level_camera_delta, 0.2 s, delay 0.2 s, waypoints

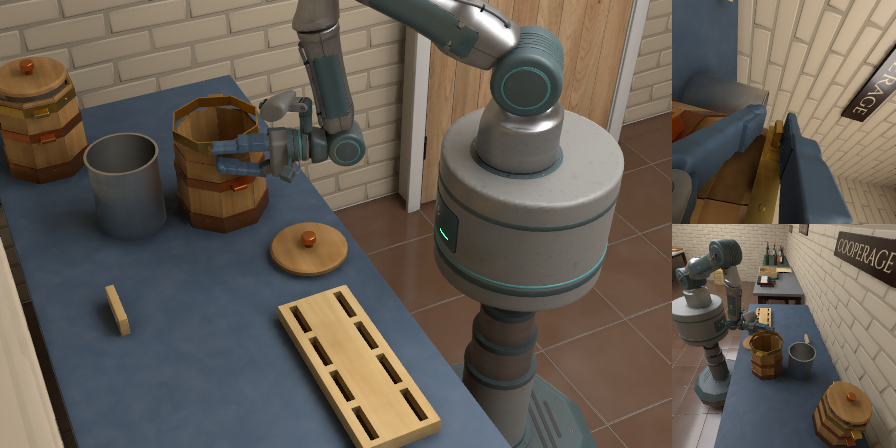R -235 1030 1489, -99 0 -11, 0 -100 0, 23. Base. Camera 1247, 0 63 77, 100 1 0

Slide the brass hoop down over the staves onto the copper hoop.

R500501501500500500477
